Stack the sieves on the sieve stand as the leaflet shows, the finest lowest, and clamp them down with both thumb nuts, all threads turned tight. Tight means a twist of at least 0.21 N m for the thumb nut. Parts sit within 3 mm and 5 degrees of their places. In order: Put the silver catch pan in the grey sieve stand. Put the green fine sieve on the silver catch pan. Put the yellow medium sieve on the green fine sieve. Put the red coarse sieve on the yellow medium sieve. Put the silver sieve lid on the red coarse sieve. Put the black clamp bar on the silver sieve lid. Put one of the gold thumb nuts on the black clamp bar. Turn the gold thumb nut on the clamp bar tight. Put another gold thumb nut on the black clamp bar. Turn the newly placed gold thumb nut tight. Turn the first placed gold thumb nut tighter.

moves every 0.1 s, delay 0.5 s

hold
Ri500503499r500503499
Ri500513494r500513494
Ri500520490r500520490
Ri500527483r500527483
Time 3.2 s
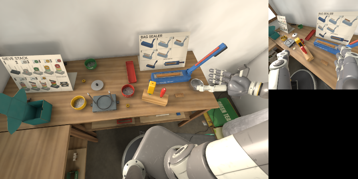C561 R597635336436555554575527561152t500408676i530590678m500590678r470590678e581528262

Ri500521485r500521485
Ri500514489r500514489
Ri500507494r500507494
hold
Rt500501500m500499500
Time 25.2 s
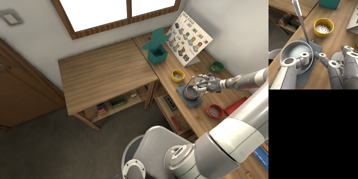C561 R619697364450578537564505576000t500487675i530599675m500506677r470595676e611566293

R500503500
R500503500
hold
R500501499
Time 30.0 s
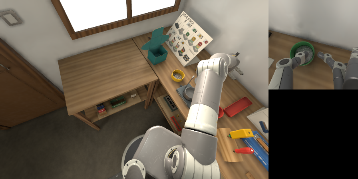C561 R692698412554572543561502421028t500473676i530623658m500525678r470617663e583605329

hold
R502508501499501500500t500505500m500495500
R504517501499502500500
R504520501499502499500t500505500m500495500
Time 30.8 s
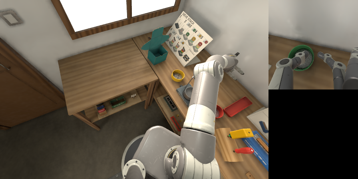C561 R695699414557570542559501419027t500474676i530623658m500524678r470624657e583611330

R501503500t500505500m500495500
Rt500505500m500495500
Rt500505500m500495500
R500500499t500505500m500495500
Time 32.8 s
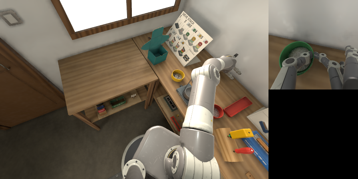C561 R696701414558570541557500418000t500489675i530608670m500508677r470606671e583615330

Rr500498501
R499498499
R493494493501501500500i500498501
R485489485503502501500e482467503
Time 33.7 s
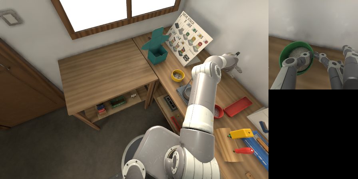C561 R695697413558570541557500418000t500489675i530602674m500508677r470598675e581610330

R467480462499504501500e494447474
R466480463499504501500i500498500e494451471
R467480462499504501500i500497501r500499500e486459475
R465481464500503501500e479464477
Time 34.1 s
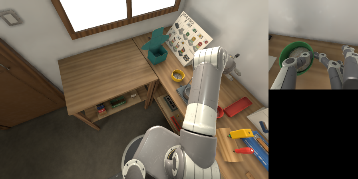C561 R683689400561569539552502414000t500489675i530600675m500508677r470596676e572586328

R464480466500503500500e475468477
R465480465499504500500e472471477
R465481466499504501500e472473476
R464482467500504501500
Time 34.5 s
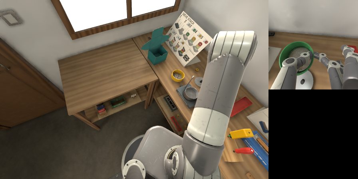C561 R669680387563569536547502412000t500489675i530598675m500508677r470595676e570561316

R463482468500505500500
R461483469500505500500
R460484469499505500500
R460486470499506500500
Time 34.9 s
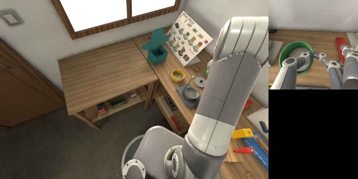C561 R651670370564569532543502410000t500489675i530596676m500508677r470594676e561545304

R459489472500507500500
R458496474500509500500
R459503477500511500500
R468513484500512500500
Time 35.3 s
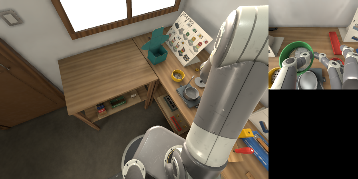C561 R634662356566570529538503407000t500489675i530596676m500508677r470594676e550534291

R478523492499512500500
R490535500499513501500
R499544505500514501500
R507545508500512500500
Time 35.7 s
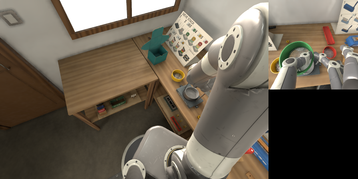C561 R616657343568570522529503404000t500489675i530596676m500508677r470594676e544527278

R511540508500509500500
R510529506501506501500
R507518504501504501500
R504509503
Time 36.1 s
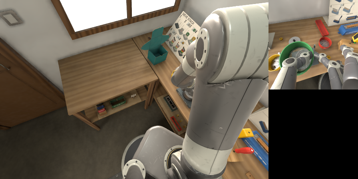C561 R605667338571570509511502401000t500489675i530596676m500508677r470594676e537532287

R502504501
R502502501500500500500
R502502500500501500500
hold
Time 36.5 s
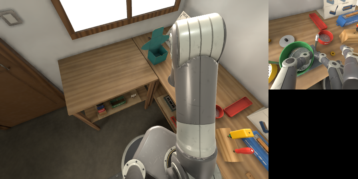C561 R609685340572570498496502400000t500489675i530596676m500508677r470594676e534547306

hold
R499500500
hold
R500500500
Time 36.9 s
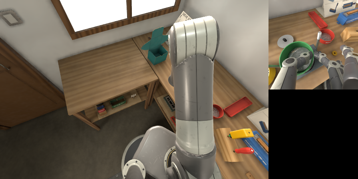C561 R610688341571570497494502400000t500489675i530596676m500508677r470594676e534550309

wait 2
R500502499500501500500
R499505498499502501500
R499507499
R499507500
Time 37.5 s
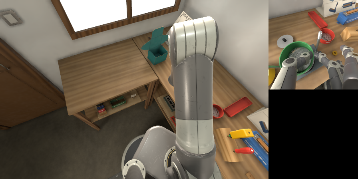C561 R610688341571570496493502400000t500489675i530596676m500508677r470594676e534551309

R499506500
R500506500500500500500
R501505500
R500504500
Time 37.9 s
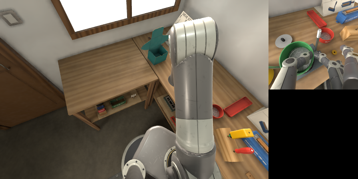C561 R610690341571570495491501400000t500489675i530596676m500508677r470594676e535552310

R500503500
hold
hold
R500500499
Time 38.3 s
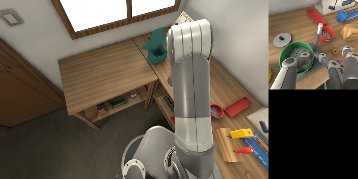C561 R610693341571570494491501400000t500489675i530596676m500508677r470594676e534554312

hold
hold
hold
Rt500512494m500481490
R500499500t500501500m500499500
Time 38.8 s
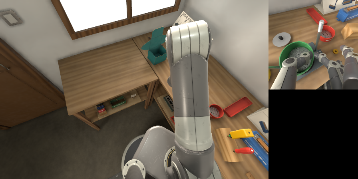C561 R610694341571570494491501400000t500489675i530596676m500508677r470594676e534555313

Rt500498500m500501500
R500498500t500497500m500502500
R500496500t500497499m500503499
R500493500t500492500i500508496m500509500r500509496
R500484500t500487500i500517491m500514500r500517491
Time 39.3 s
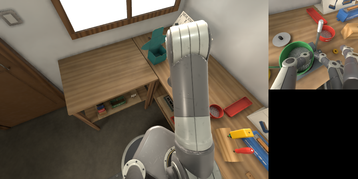C561 R610694341571571494491501400000t500489675i530596676m500508677r470594676e534555313

R499474501499500500500t500489501i500517490r500517490
R495464503499496500500i500516489r500516489
R491456507499490501500i500513490r500514489
R487455514499483501500i500510492r500511492
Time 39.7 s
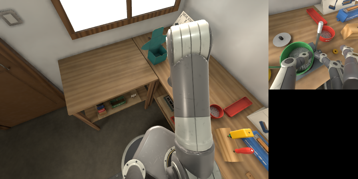C561 R610693341571570494491501400002t500486675i530596676m500511678r470594676e534554313

R485460521499477501500i500506495r500507495
R487470528499474501500r500503498
R490479531499473501500r500501499
R495487532499472501500i500501499
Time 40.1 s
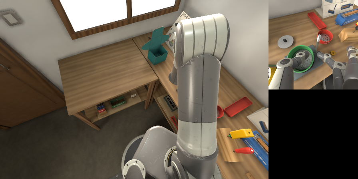C561 R609682341571571496494500400026t500474676i530614666m500524678r470613666e536546304

R498492533499472502500
R501497530499475502500
R503500528500478501500r500502498e518500501
R504502525500480502500e522501503
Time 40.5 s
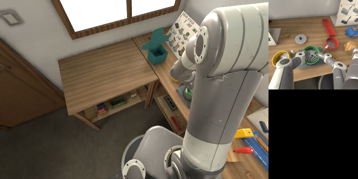C561 R603666349568572514522499402028t500473676i530623658m500525678r470624657e540532287

R505504522500483502500e523502505
R504505520500485502500r500503497
R504506520500485501500
R505507519500485501500
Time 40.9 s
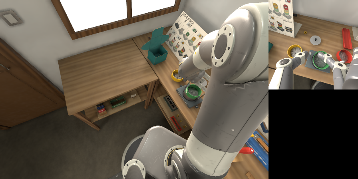C561 R601660366554574541563497422028t500473676i530624657m500525678r470623659e545529283

R506509519500486502500
R506510519500486502500
R506510518499486502500
R507512519499485502500
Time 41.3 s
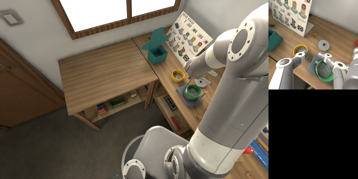C561 R602662376540575553581498442028t500473676i530625657m500525678r470622659e554531285

R507516521500484502500
R509519522500483502500
R509521522500482502500
R507527522500481503500
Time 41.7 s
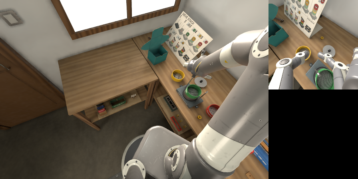C561 R604666385527576559592498461028t500473676i530625657m500525678r470622659e569534287

R507533522500480503500
R506538519500480503500
R502541513500481502500
R498536507500486502500
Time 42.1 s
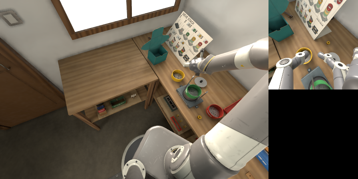C561 R607672394511577562599498485028t500473676i530625657m500525678r470622659e589543288

R496526502500492502500
R497516500501496501500
R498508499501498500500
R499504499
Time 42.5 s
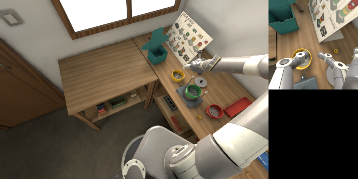C561 R609685403490578561599501515028t500473676i530625657m500525678r470622659e613564289

hold
hold
hold
R499508498499501500500t500505500m500496500r500503498
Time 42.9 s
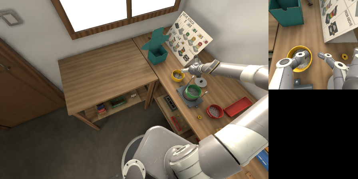C561 R608697405480578559595502530028t500473676i530625657m500525678r470622659e622579289

R498516497499501499500
R498518498499501499500t500505500
R499516498t500505500m500496500
R500513498500501499500t500505500m500496500
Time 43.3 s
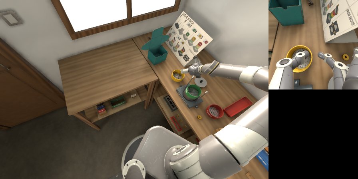C561 R608698405480578559595502531028t500473676i530625657m500525678r470622659e623579290

R500509499t500505500m500496500
R499506500t500505500m500496500
R499503500t500505500m500496500
Rt500505500m500496500
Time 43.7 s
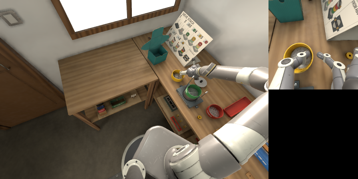C561 R607704404481579558596501529020t500478676i530625657m500521678r470624657e622581292

R500500500t500505500m500496500
Rt500505500m500496500
Rt500504500m500496500
Rt500501500m500496500
